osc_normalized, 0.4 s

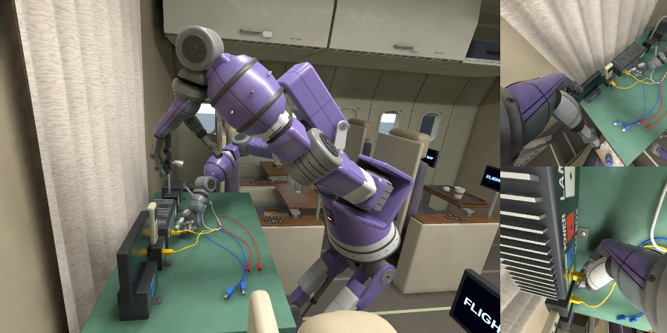R 585 -151 48, 62 77 -12, -9 -8 -99, 0, tips 15 37 124, 16 58 126, 6 45 63, -10 43 56. L 567 191 416, -38 -2 -93, -85 40 34, 96, tips 15 12 123, 21 -106 124, 4 -106 125, -13 -107 122. Base. Camera 622 730 569, -31 -90 -29, -95 31 6

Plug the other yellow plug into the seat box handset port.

[0.035, -0.007, 0.008, 0.015, -0.004, 0.003, 0.99, -0.002, 0.006, -0.006, 0.000, -0.007, -0.001, 0.000, 0.000, 0.000, 0.000, 0.000, 0.000, 0.000, 0.000, 0.000, 0.000, 0.000, 0.000, -1.00, 0.000, 0.000, 0.000, 0.000, 0.000, 0.000, 0.000, 0.000, 0.000, 0.000, 0.000, 0.000, 0.000, 0.000, 0.000]
